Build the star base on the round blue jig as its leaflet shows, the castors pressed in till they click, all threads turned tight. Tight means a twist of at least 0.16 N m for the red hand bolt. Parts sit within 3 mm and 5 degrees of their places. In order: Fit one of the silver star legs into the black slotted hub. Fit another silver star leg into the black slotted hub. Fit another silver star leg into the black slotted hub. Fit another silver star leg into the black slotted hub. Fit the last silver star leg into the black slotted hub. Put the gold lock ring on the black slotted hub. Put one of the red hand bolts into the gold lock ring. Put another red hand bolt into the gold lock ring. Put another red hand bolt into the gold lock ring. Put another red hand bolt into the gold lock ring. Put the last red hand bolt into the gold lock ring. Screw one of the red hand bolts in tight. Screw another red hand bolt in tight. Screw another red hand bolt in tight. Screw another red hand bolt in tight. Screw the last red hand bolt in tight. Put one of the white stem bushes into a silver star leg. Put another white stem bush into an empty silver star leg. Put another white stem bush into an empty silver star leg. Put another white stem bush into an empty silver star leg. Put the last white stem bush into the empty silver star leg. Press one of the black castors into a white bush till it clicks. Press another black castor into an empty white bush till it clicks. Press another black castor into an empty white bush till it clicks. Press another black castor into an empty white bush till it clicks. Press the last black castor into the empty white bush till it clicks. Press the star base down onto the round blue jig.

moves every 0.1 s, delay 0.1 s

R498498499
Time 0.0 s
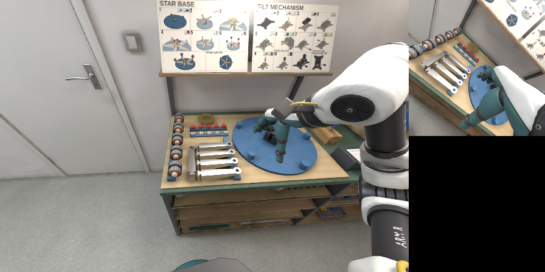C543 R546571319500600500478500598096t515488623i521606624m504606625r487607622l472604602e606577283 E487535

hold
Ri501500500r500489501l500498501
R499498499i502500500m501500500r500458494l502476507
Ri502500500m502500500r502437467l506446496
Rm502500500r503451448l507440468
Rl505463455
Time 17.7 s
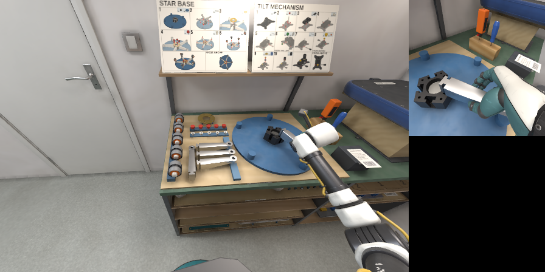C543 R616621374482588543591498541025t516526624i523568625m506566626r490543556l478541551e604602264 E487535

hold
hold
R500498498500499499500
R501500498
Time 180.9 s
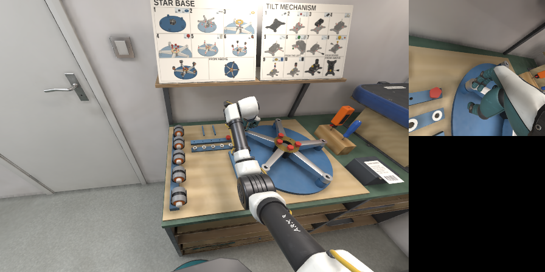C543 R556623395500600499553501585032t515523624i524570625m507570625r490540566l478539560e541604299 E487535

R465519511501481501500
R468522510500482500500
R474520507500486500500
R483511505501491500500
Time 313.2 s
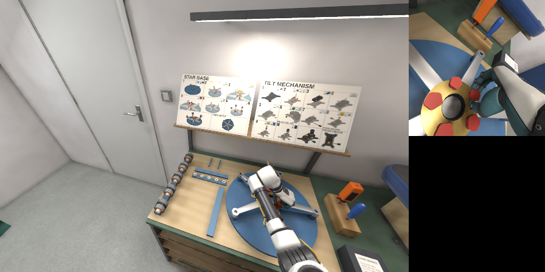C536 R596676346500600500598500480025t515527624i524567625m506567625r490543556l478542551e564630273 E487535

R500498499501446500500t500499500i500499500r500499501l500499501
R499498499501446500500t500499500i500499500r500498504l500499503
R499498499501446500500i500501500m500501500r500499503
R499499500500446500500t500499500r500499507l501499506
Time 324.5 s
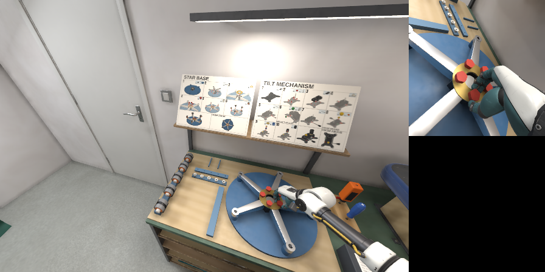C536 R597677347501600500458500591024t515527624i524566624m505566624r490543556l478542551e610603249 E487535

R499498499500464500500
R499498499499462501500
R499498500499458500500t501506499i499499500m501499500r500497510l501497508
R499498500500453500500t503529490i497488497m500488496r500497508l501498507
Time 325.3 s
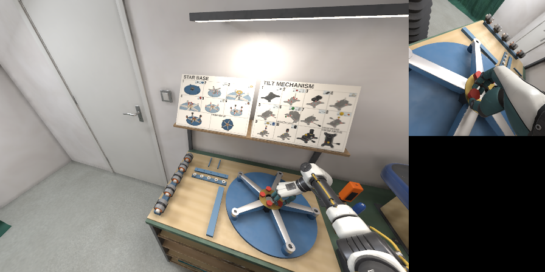C536 R597677347500600500401500512017t517532623i521566624m503563624r490541561l479540556e597609274 E487535

R498498499500544499500t500537481i504478493m503485493l500500498
R498498499500545500500t496532485i503481494m504490495r500501497l500500498
R497499498500542501500t495526489i498487496m502491496l500500498
R497499499500538500500t497518494i498492498m502493498r500501498l500501498
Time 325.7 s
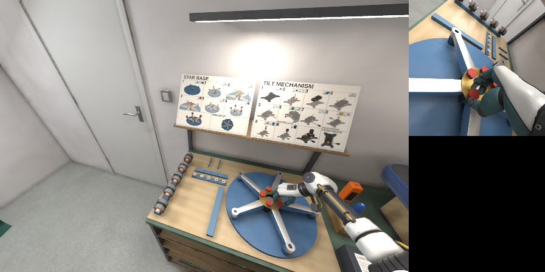C536 R597676347501600500418501557017t517532623i525565625m504563624r490541558l479540553e606605260 E487535

R497499500500535500500t499511497i498495499m501495498
R498499501500534500500t501507498i499497499m500496498r499501499l500501499
R498499500501533500500t502504499i499499500m500498499
R498499500501534500500t502505499
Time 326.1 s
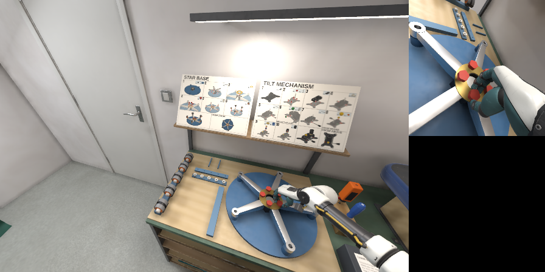C536 R597676347500600499456501590019t512530624i524565625m506564624r490542556l478541551e610603250 E487535

R498499500500534500500t503511497i499496499m500496499
R498499500500537500500t504518494i498492497m500492497
R498499500500543499500t504520494i498491497m500491497r500501500
R499499501500549499500t505521493i498489497m500490497
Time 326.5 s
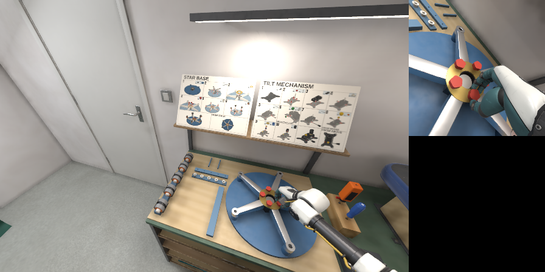C536 R596676347500600500503500600020t512530623i524566625m506565624r490542556l478542551e605611244 E487535

R499499501500553500500t505524492i498488497m500489496
R499499501500554500500
R499499501499554500500t505522493i498489497m500491497
R499499501499555500500t504519494i499491497m499493497
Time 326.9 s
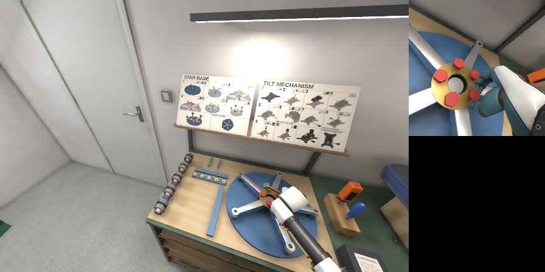C536 R597676347499600501567500574019t513530624i524565625m506563624r490543556l478542551e587627247 E487535

R499499501499555499500t504516495i499493498m499495498
R499499500499554499500t504514496i499495498m500496498
R500499500499554500500t505512497i499496499m500497499
R500499500499550500500t503508498i499497499m500498499
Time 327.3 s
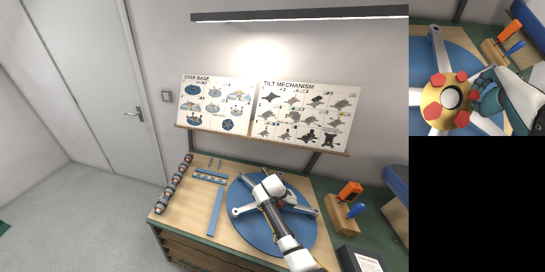C536 R597676347500600501600500507020t513530624i524565625m506564624r490543556l478542551e569632264 E487535

R499499500499531500500t501503500i500499500m500499500
Rt500499500i500501500m500501500
Rt500497500i500503500m500503500
hold
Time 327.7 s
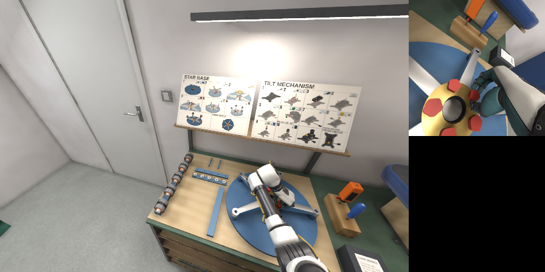C536 R597676347500600501592500461022t512528624i524566625m506565625r490543556l478542551e564629276 E487535

Ri500501500
hold
Rt502499500m500501500r500499502l501498502
R499498499500488500500i500501500r500498506l501497503
R499498499500469500500r500499505l500498505
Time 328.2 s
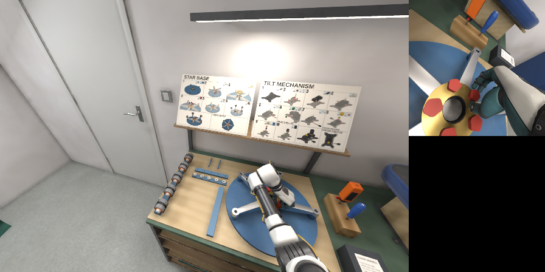C536 R597677347500600500592500461027t513526624i524568625m506567625r490543557l478541552e563629276 E487535

R500498498500454500500t501499500
R500498498500450500500r500500502l500500502
R500498499500450500500m500501500r500500502l501500502
R499498499501450500500r500500502
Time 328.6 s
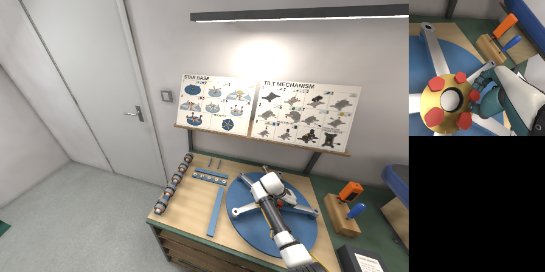C536 R597677347500600500599500515029t515525624i524569625m506568625r490541562l478539556e570633262 E487535

R499498499501450500500r500500502l501500502
R499499499501449500500
R499499500500449500500r500499501l500500502
R499498500500450501500r500499502
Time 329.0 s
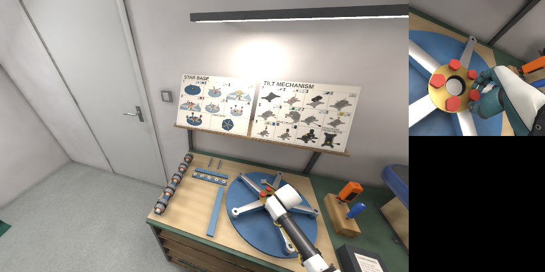C536 R597677347501600500565500576029t515525624i524569625m506569625r490541565l479539558e587627247 E487535

R499498500500453501500t500504500i500496500m500496500r500499501
R500498500501458501500
R500498501501463501500t500504500i500496500
R500498501500477501500t501504499i499499499m500499499l500500499
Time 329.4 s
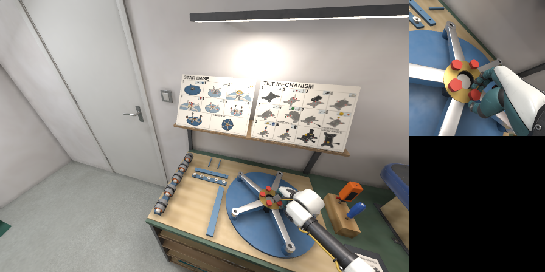C536 R596677347501600500504500600024t515527624i524567625m506567625r490540566l478539560e604612244 E487535

R499498501500494500500t502518494i498492497m500493497r500500498l501501498
R499498500500514500500t503531487i498486495m500486494r500500497l501500497
R499498500500529500500t504538481i498482493m500483492r500500497l501500497
R499498501500540500500t504536483i498482494r500500497l501500497
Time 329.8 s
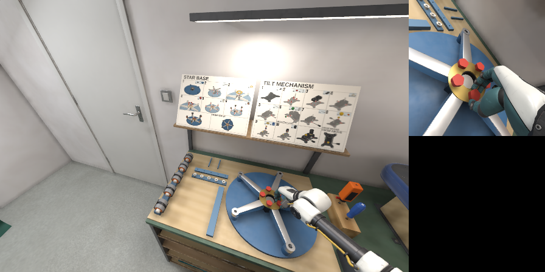C536 R596677347500600500491500600019t515531623i524565624m506565624r490540564l479539558e606609245 E487535

R499498501500546500500t503529488i497485496m499485494r500500497
R499498501500549500500t503527489i497487496m499486494r500500497l500500498
R500498501500551500500t504526490i497488496m499487495r500500497l500500498
R500498501499551499500t504522492i498490497m500490496l500500498
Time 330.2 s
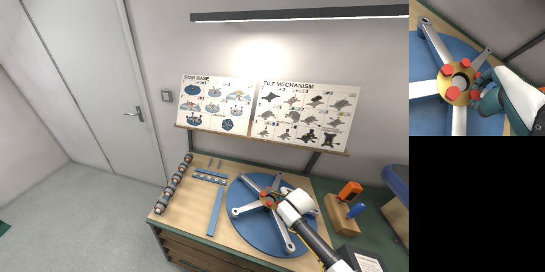C536 R596677347499600500549500587019t514531623i524564625m506565624r490540561l479539555e593623245 E487535

R500498500499551499500t503514496i499494498m500494498r500501497l500501498
R500498500499550499500t502513497i499495499m500495499l500501498
R500498500500550500500t502512497
R500498500500550500500t501511497i499497499m500496499r500501499l500501499
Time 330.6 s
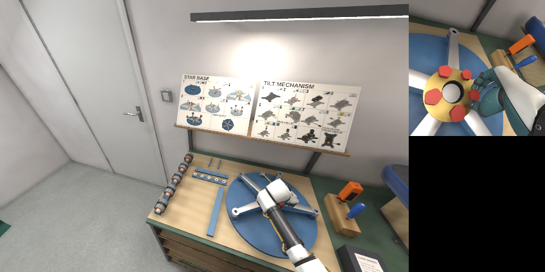C536 R597677347500600500594500533020t515530624i524564625m506565624r490541557l479540552e574632257 E487535

R500499499499550500500t502508498i499498500m500497499
R499498499499542500500t501505499i499499500m500498500
R499498499499522500500t500501500i500499500m500499500r500499500l500499500
R499499499500497500500t500498500i500501500m500502500
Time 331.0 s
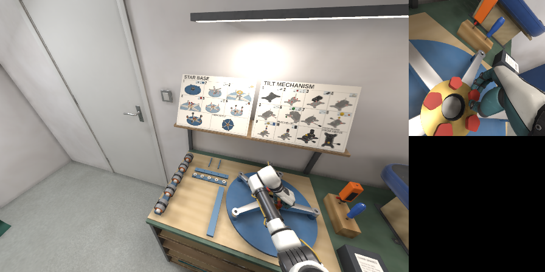C536 R597677347500600500594500467021t515529624i524565625m506565625r490541556l478541551e564630274 E487535

R499499499500473500500t500497500i500503500m500503500
R499498498500457500500
R500498498500450500500
R500498499501449500500t500498500r500499502l500500503
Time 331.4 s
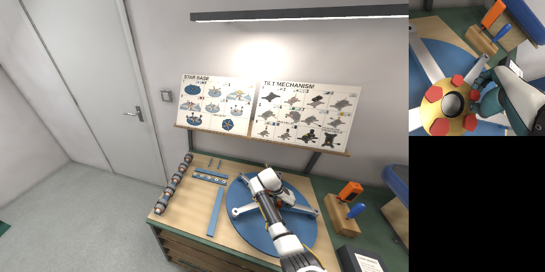C536 R597677347500600500600500493027t515526624i524567625m506568625r490540557l478540551e567632268 E487535

R499498500501449500500i500501500r500500505l501499503
R499498500501450500500r500500505l501499506
R499499499500450500500r500500503
R499499499500450500500t501500500r499501504
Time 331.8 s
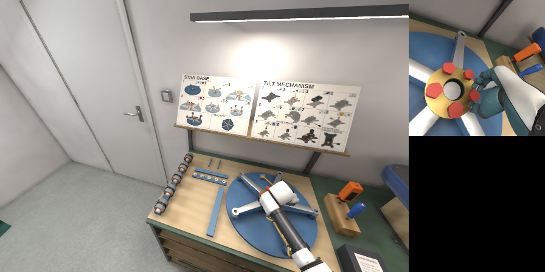C536 R597677347500600500580500560029t514525624i524568625m506568625r491540561l479539555e581630251 E487535

R499498500501449501500l500500502
R499498500501452501500t501505499i499498499m500498499r500500503l500500502
R499498500500456501500t502523493i498489497m500489496r501500500l501500500
R499498500500461501500t500504500i500498500m500498500r500500501l500500501
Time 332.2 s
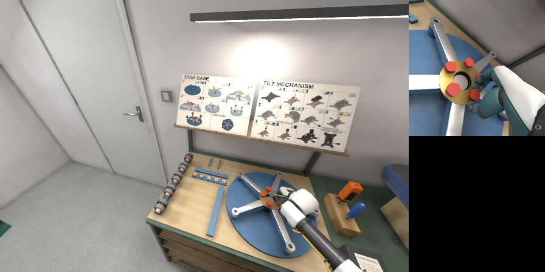C536 R596677347501600500522500598028t515525624i524568625m506568625r490540565l478539559e600616244 E487535

R499497501501474501500t502521493i499488497m499489496r500500499l500500499
Rt505540479i497478492m499480490r500500497l500500498
R499498501500510500500t506546473i497476490m499477488r500500497l501501497
R499498501500527500500t505543476i497477491m499478489r500500497
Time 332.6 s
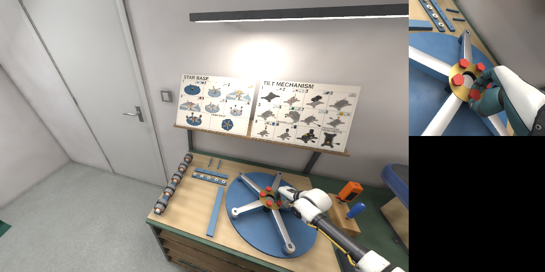C536 R596677347500600500484500599019t516531623i523565625m506565624r490540564l478539558e608607245 E487535

R499498501500539500500t504537482i497481493m500481492r500500497l501501498
R499498502500545500500t502529487i497484495m503487495l500500498
R499498502500550500500t501522491i498488496m505492497r500500497l500500498
R499499502500552500500t499515495i498491498m503495498l500500498
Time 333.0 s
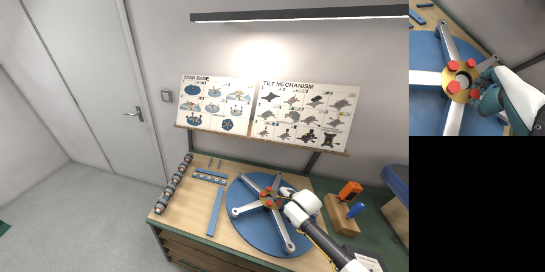C536 R596677347500600500530500596017t516532623i524565625m503562624r490540560l479540555e599618244 E487535

R499499502500552500500t499511497i497494498m502497499r500501497l500501498
R499499501499552499500t499507498i498496499m501498499l500501498
R499499501499552499500t500505499i498498499m501499500l500501498
R499499500499551500500t501507499r499502499l500501499
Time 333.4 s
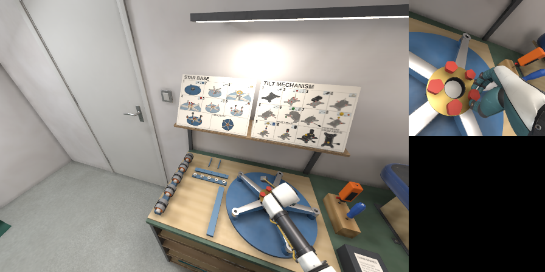C536 R597677347499600501585500553020t514529624i524564625m506564625r491541557l479541552e579631253 E487535

R499498500500551500500t502512497i499495499m500496499
R499498500500551499500t504517495i499492498m499493497
R499498500499545499500t503511497i499495499m500495498
R499498500499527500500t502502500i499500500m500499500r500499500
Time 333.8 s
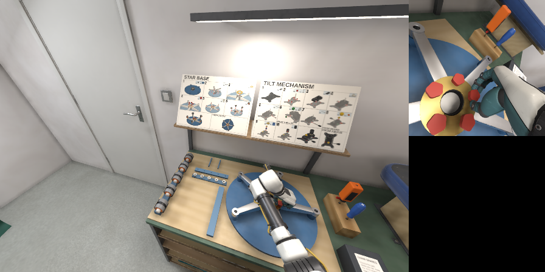C536 R597677347500600501599501485020t511529624i524564625m506565625r490543556l478542551e566631270 E487535

R499498499t502497500i500502500m500501500
R499498499500502500500t503496501i500504500m500503500
Rt502497500
Ri500501500
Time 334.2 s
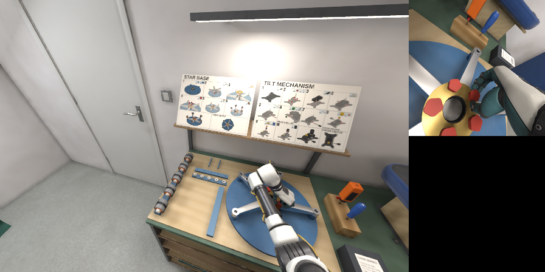C536 R597677347500600500592500462025t512527624i523567625m507567625r490542556l478542551e563629276 E487535

Rt501499500r500500503l501498502
R499499499500499500500t502499500r500499504l500499503
R499499499500485500500i500501500r500497504l500499503
R500498499500466500500t502500500r500499506
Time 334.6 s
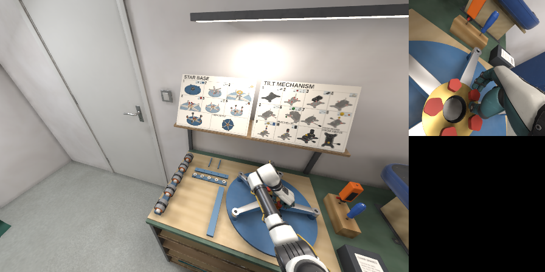C536 R596677347500600500593500463028t514525624i523568625m507569625r490541559l478540554e563629276 E487535

R500498499501452500500l501498503
R500497499501448499500l501498503
R499498498501448499500r500500502l501499503
R499498499500448500500
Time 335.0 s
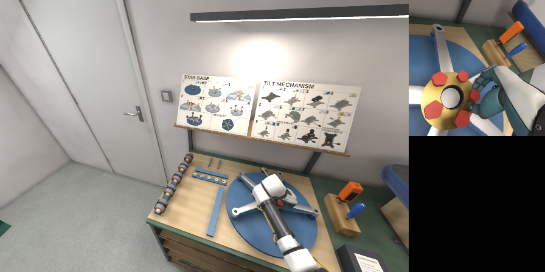C536 R597677347500600500596500528029t515525624i523569625m507569625r490540565l479538557e571633261 E487535

R499499500500448500500r500500501
R500498501500448501500l500500501
R499498500501463501500
R499497500501482501500l500501501
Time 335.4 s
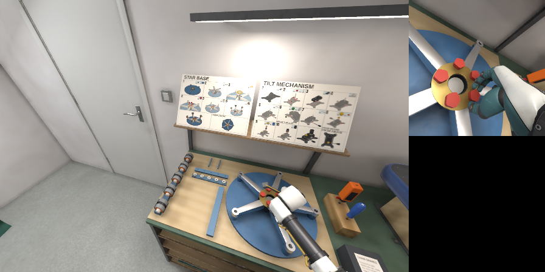C536 R597677347501600499554500584029t515525624i523569625m507569625r490540566l479538559e588626247 E487535

hold
Rt500502500i500499500m499497500
Rt500504500i500496500m499495500
Rt500504500m500495500
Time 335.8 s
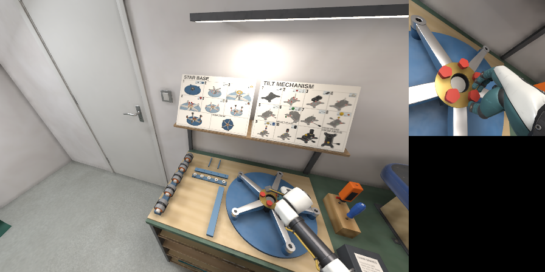C536 R596676347500600500547500588027t515526624i523568625m506567625r490540566l479539559e593622245 E487535

Rt500501500i500496500m500495500
Rt500499500i500496500m500500499
Ri500498500m500500499
Rt501512497i500496499m500493498r500500499l500500499
Rt503528490i498489496m499486494r500500497l500500497
Rt503531489i498487496m499485494
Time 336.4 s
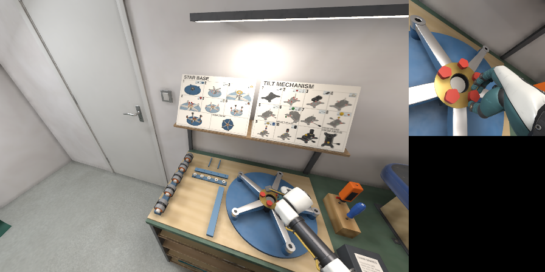C536 R597676347500600500547500588022t515527624i524564625m506564625r490540566l479539559e593622245 E487535

R499499500500512500500i498487496r500500497l501501497
R500499500500529500500t502528490r500500497
R499499500500542500500t503531488i498486495m500484493r500500497l501501498
R499499500499545499500t506535484i498485494m499481491r500500497l500500498
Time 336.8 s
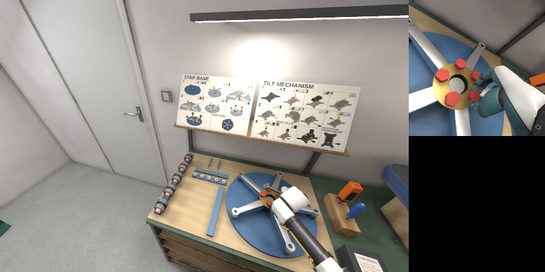C536 R596676347499600501562500578019t514529624i524562625m506564625r490540562l479540556e588626247 E487535

R499499500499532499500t509538482i497484493m499479490l500500498
R500499499500515499500m499478489r500501497l500500498
R500498499500504500500t514537482l500501498
hold
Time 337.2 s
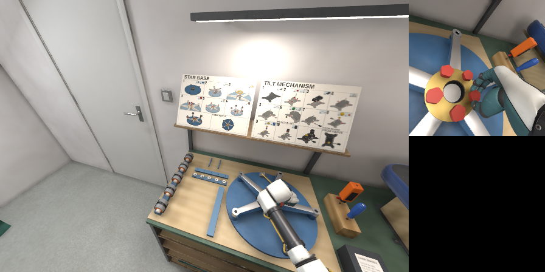C536 R597677347500600500590500544017t508531623i525560624m506564625r490540559l479540553e577632254 E487535

hold
Rt510526490i497490496m498485493r500501499
Rt502506499i499498500m499496499r500501500
Rt500499500i500501500m500501500r500500501
R500499499t500497500i500503500m501503500r500499501
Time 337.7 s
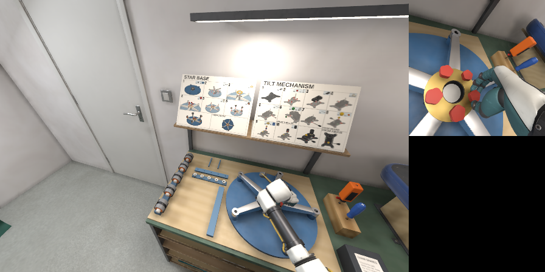C536 R597676347500600500590500543018t509530623i525561624m507565626r490541557l478541552e576632255 E487535

Rt501495500i500505500m501505500r500499501l500499501
Rt504495500i499507500m499505499r500500502l500498503
Rt505497501i498506501m499502500r499501504l501497503
Rt504500501i499502501m499500500r499500504l500499505
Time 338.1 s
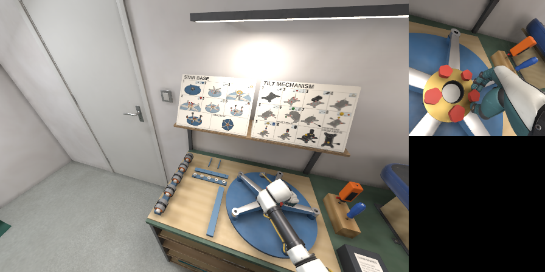C536 R597677347500600500590500543029t510525624i525567625m508569625r490541559l478540553e576632255 E487535

Rm499499500r500500504l500500504
Rt501501500
Rt501501500r500500502l501500502
Rr500500502
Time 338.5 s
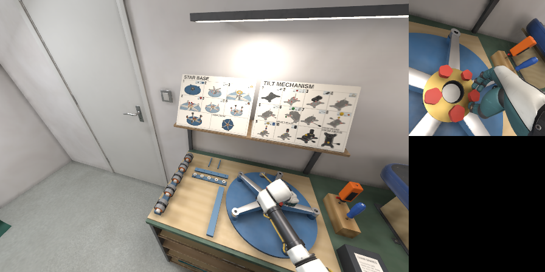C536 R597677347500600500590500543030t514525624i524569626m506569625r490541564l478539558e576632255 E487535

hold
Rr500499501
hold
hold
hold
R499499501
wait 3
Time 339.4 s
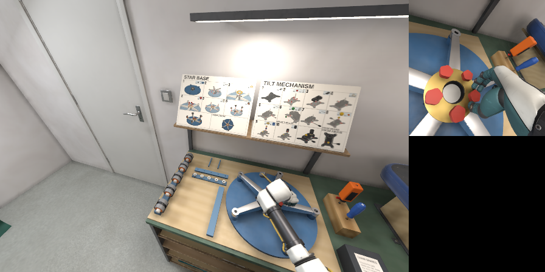C536 R597677348500600500590500543029t515525624i524569626m506569625r490540566l479539559e576632255 E487535

R499498499500493500500
R498498498500484500500
R499498499500470500500
R500499499500462500500
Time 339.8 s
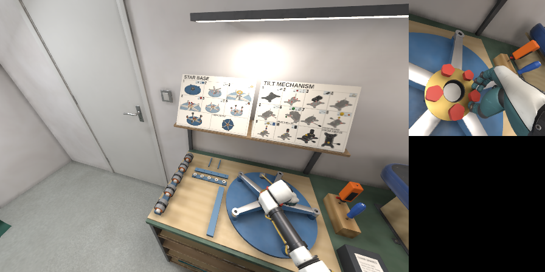C536 R597677347500600500585500552029t515525624i524569626m506569625r490540566l479539559e579631253 E487535

R500498499500471500500
hold
hold
R498499501t500505500i499494500m500495500
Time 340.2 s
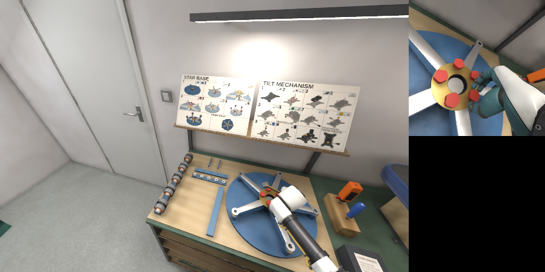C536 R596677347500600500561500580029t515525624i524569626m506569625r490540566l479539559e588626247 E487535

hold
Rt500505500i500493500m500495500
Rt501502500i500498500m500499500
Rt502517495i499492497m500493497r500501499l500500499
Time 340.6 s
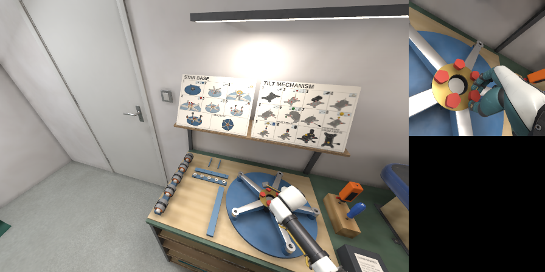C536 R596677347500600500561500579023t515527625i524564626m506565626r490540566l479539559e589626247 E487535

Rt504532487i497485494m499486494r500500497l500500498
R499499500500503500500t505541479i497479491m499481490l501500497
R500498500500517500500t505540480m499482491r500500497
R500498500500533500500i497479491m499481491r500500497l501501497
R500498500500543499500i495480492r500500497
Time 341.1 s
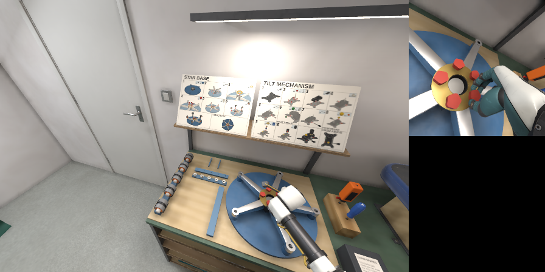C536 R596677347499600500567501574018t515530624i525562625m506564625r490540563l479539556e586627248 E487535

R500498500500542499500m499480491r500500497l500500498
R500498500500527499500t511539481r500501497l500500498
R501497498499512499500
R501497497t517538481m501479490r500501498l500501498
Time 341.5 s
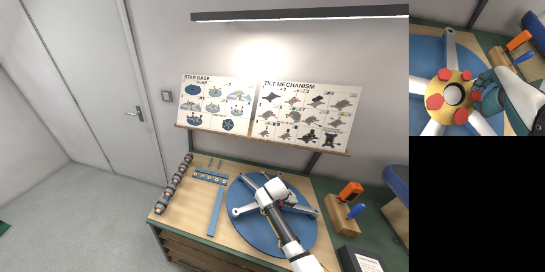C536 R597677347500600501595500531016t506532623i524560625m505565625r490540559l479540553e573632257 E487535

R501497497500501500500
hold
Rt517539480r499501499l500501499
Rt509521493i498490497m498489496r500501500
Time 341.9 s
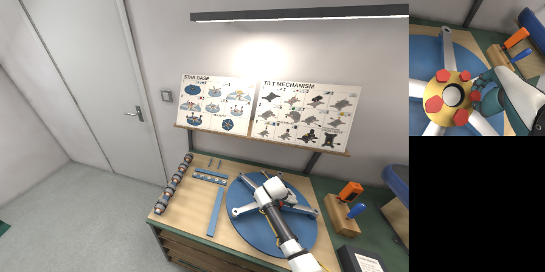C536 R596677347500600501596500529017t508531623i524560625m508565625r491541557l479540552e572633258 E487535

Rt499500500i500499500m499500500r500500501l500500501
Rt499498500i500502500m500502500r500499501l500499501
Rt500496500i499504500m501504500
Rt503494500i499506500m500506500r500500502l500500501
Rt506495500i499506500m499504500r500500504l501499504
